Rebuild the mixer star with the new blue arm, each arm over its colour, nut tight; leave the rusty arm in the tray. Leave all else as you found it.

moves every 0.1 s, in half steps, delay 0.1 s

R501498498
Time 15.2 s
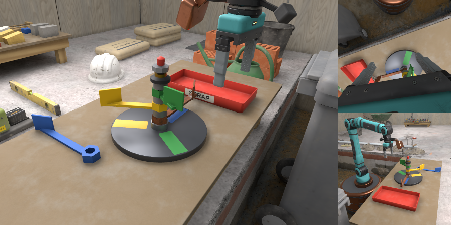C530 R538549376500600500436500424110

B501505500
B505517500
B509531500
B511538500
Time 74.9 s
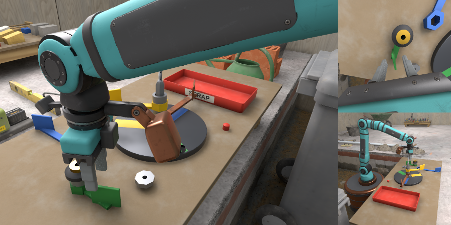C530 R469584337500600500507500600041

R462426588496392507500
R466452595495382509500
R473466593495382509500
R485480592495382509500
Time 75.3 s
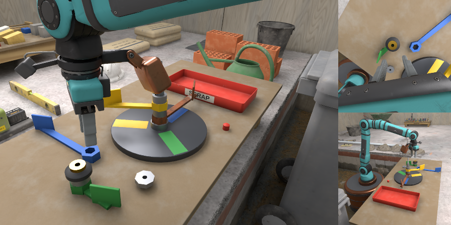C530 R463572354496600496441501581041

R493486589494380508500
R503494589493378505500
R511498588492378503500
R523502588492378503500
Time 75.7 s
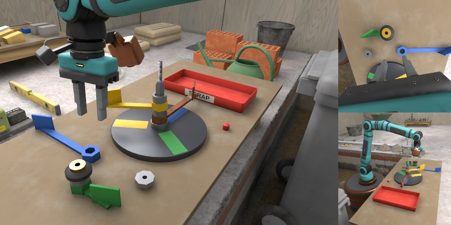C530 R462570369498599488402501521041

R532504585492376501500
R542508586490374499500
R552512587491372495500
R565518587491372495500
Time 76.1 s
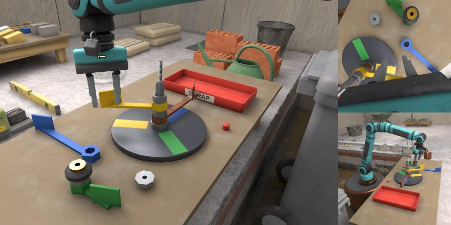C530 R468572384509598485414500449041

R575522588494370492500
R580528582495374493500
R577536573497388492500
R561544555498414493500
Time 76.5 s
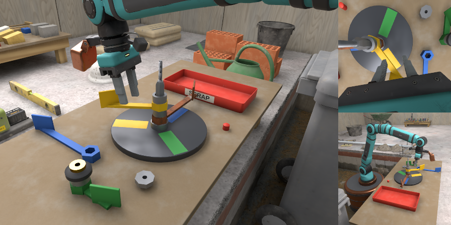C530 R481577399521597494472500404041

R537542531500450494500
R515534513
R504518501
hold
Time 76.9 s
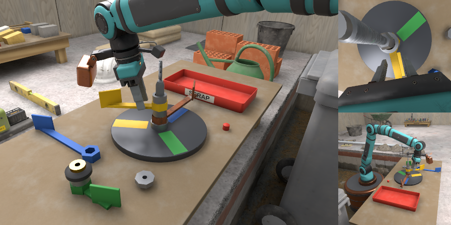C530 R486583403525597498493500400041

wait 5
R500498497
hold
hold
hold
R501498498500500500460
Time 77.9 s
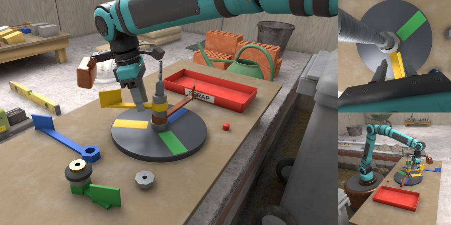C530 R486583403525597498493500400041

R501498498500500500460
R501498498500500500466
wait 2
R500494497502500504500
R500488497502500507500
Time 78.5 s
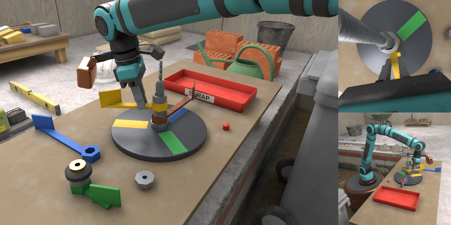C530 R486583403525597498493500400019

R500472497501500508500
R501454498
R501426498
R500402497
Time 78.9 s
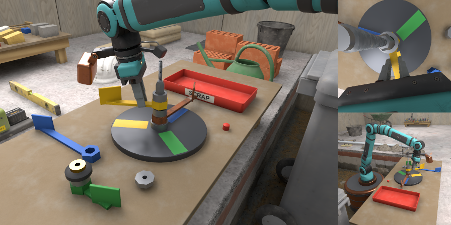C530 R486580403521598498493500400019

R500388497
R500386497
R501390498
R501392498
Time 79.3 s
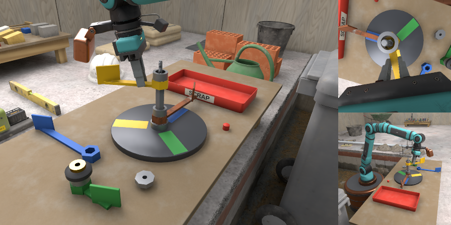C530 R486562403521598499493500400019

R500394506
R501402517
R505448549
R509502584
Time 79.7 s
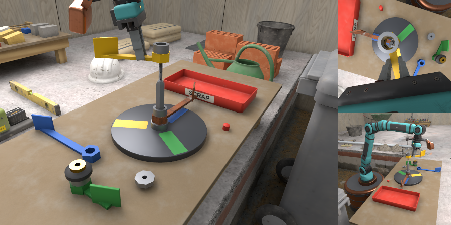C530 R486545404521598499493500400019

R513560611
R515592621
R516608616
R516614614
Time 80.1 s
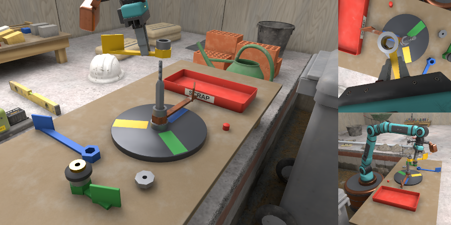C530 R488555423521598498493500400019

R514620610
R513624605
R512626600
R510622593
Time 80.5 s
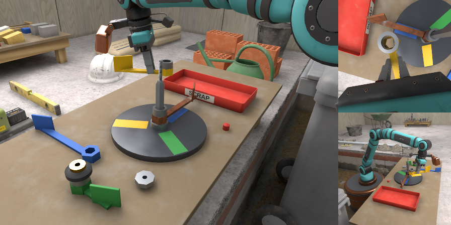C530 R490577442521598498493500400019

R509606573
R506582552
R502546525
R501518508
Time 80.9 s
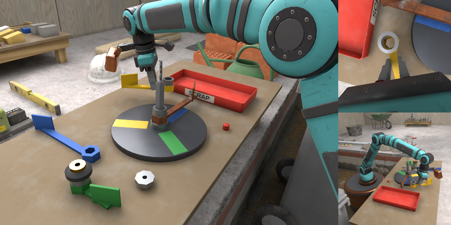C530 R491594454521598498493499400019

hold
hold
hold
R500508497
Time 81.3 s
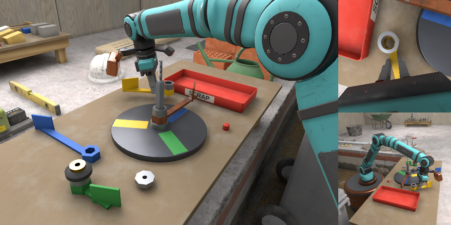C530 R491597455521598499493500400019

R500522497
R500528497
R498522499
R500508497
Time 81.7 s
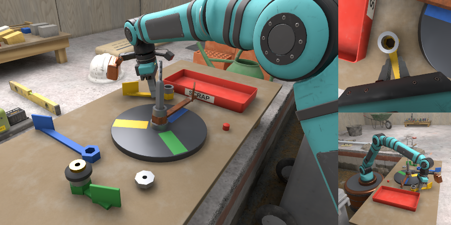C530 R491602455521598498493500400019

hold
hold
R501498498500500500522
hold
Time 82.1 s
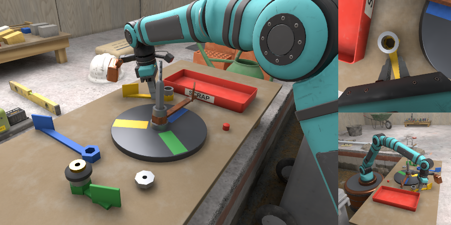C530 R491602455521598499493500400019

hold
hold
R500494497
R501466496500504500500
R505436488501514498500
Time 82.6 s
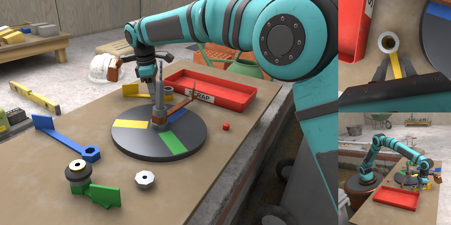C530 R491602455521598498493500400041

R516410469501546498500
R525406446500580497500
R535420428498608499500
R538440419498622499500
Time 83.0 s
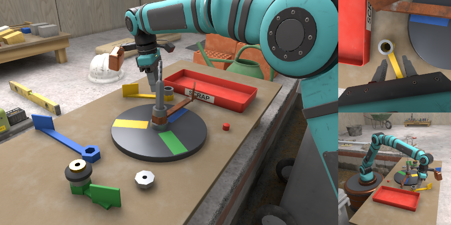C530 R494589450520598492463500407041

R539462417497626497500
R536474418497628497500
R535486419497628497500
R536496421498628499500
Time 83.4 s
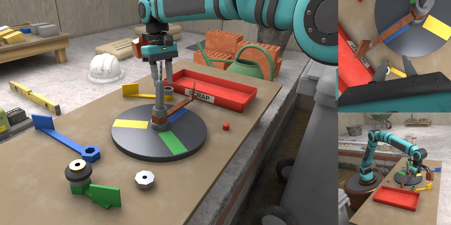C530 R501582436510597479410500457041

R535506422497626500500
R534518424497622500500
R528538437497606500500
R522554450497582500500
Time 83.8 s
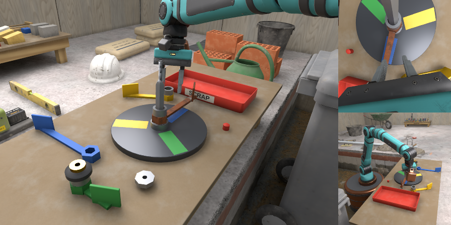C530 R506584425494597476402500521041

R512556471499548502500
R506544487500522500500
R503524497
R501510498
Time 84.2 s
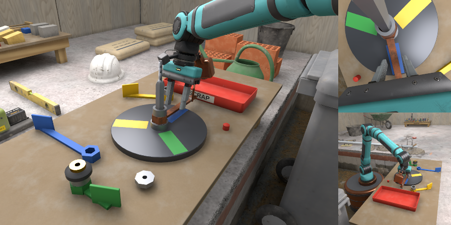C530 R509593419485597478417500556041

hold
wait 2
R500496497500500500460
R500496497500500500460
R500496497500500500460
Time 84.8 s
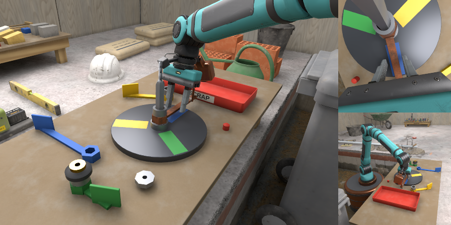C530 R509594419485597478417500556041

hold
R501498498500500500462
R501498498
hold
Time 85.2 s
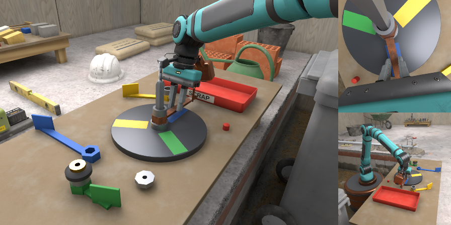C530 R509594419486597478417500556019

R501494498504500498500
R501490498505500497500
R501482498
R501468498505498497500
R500442497
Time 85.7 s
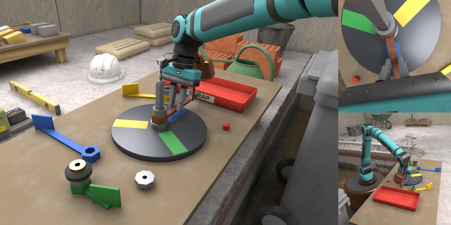C530 R509594419487597481417500556019

R500416497
R500396497
R501390498
R501392498
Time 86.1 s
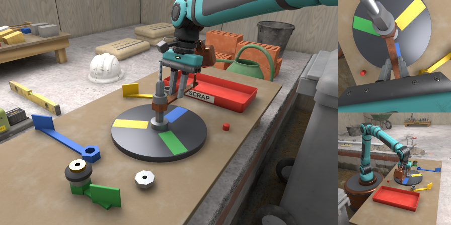C530 R509578419488598482417500556019

R501394498
R500394497
R500394497
R500394497
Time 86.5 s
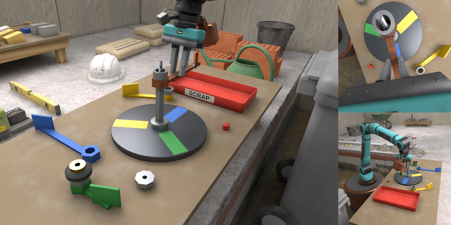C530 R509563419488598482417500555019

R500398500500502500500
R503406505500506500500
R510420513499514502500
R520450533499530502500
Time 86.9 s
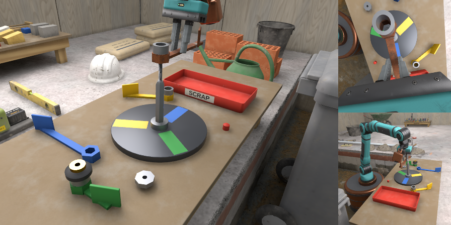C530 R509545420487598482419500558019

R530484552499546502500
R541522575500564500500
R550548590500576500500
R557570599500584500500
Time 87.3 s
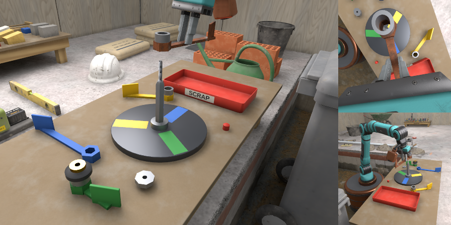C530 R515547431482597487443500582019

R559584603500588500500
R559592603500588500500
R561596604501588498500
R560600602501586498500
